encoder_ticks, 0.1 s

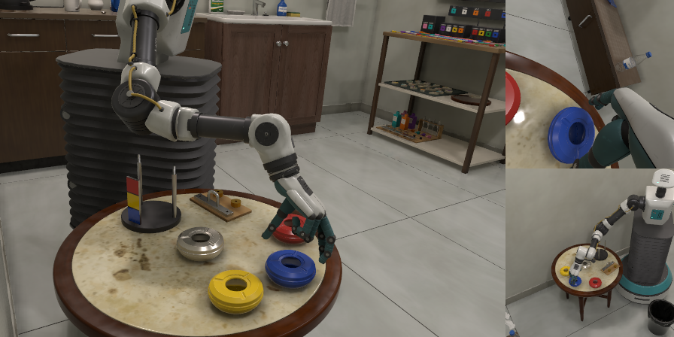R joints 22 44 84 29 -64 6, 505 -560 575, -17 -18 -97, 97 -20 -13, 96, tips 15 -12 123, 24 105 125, 6 106 126, -10 40 66, -22 40 59. Torso joints 138. Base. Camera 505 -1303 1030, -11 92 -38, 99 15 6
2299,2554,3005,2378,1317,2116,96,15,-12,123,24,105,125,6,106,126,-10,40,66,-22,40,59,138,0,0,2048

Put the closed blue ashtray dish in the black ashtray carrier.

2228,2604,3052,2404,1334,2189,96,16,-12,123,24,106,124,6,107,125,-10,40,65,-21,40,59,138,2,-11,2068
